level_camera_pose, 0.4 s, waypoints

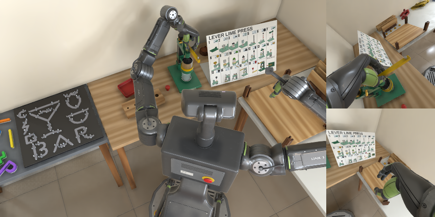R 440 948 713, -20 97 16, 61 -1 79, 30, tips 15 24 124, 24 70 125, 7 69 125, -10 41 66, -22 39 60. L 113 1011 1041, 2 97 -23, -96 -5 -28, 7, tips 15 -35 125, 23 -58 125, 6 -57 124, -10 -43 56, -22 -42 51. Base. Camera 1309, -2 83 56, 100 3 0
R610737428480597516561499579030t500500500i500500500m500500500r500500500l500500500 L528753510502597477404495472007t500500500i500500500m500500500r500500500l500500500 B500500500

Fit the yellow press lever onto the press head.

Rt500499500 L528754512500598480404495472000t501483494i499506497m499507497l501501501
